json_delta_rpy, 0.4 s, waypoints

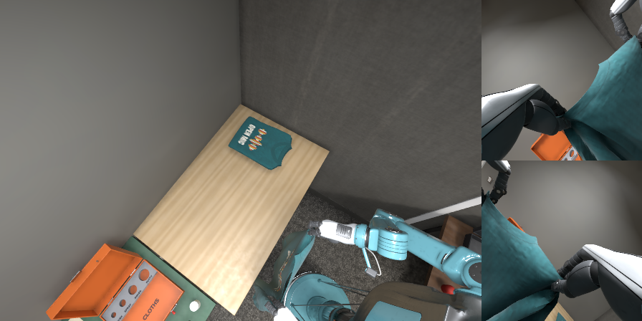R 429 -142 586, 40 9 -91, 89 20 41, 0, tips 16 39 125, 22 50 125, 4 48 126. L 426 103 587, 40 -9 -91, -89 20 -42, 0, tips 15 -42 124, 22 -52 126, 4 -49 125. Base. Camera 546 74 1385, 25 -34 -91, -83 -55 -2

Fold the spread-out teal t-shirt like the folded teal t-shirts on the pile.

{"right": {"position": {"x": 21.4, "y": 0.1, "z": -34.5}, "rotation": {"roll": -0.4, "pitch": 0.7, "yaw": -1.9}, "thumb": {"thumb_x": 5.4, "thumb_y": 42.5, "thumb_z": -25.2}, "index": {"index_x": -4.3, "index_y": -27.8, "index_z": -16.0}, "middle": {"middle_x": 2.3, "middle_y": -15.8, "middle_z": -10.0}}, "left": {"position": {"x": 21.8, "y": 0.8, "z": -34.5}, "rotation": {"roll": 0.2, "pitch": 1.1, "yaw": 1.8}, "thumb": {"thumb_x": 6.2, "thumb_y": -40.5, "thumb_z": -24.5}, "index": {"index_x": -4.1, "index_y": 29.8, "index_z": -16.8}, "middle": {"middle_x": 0.6, "middle_y": 14.0, "middle_z": -8.1}}, "base": {"forward": 0.1, "left": -0.1, "turn_left": 0.0}}
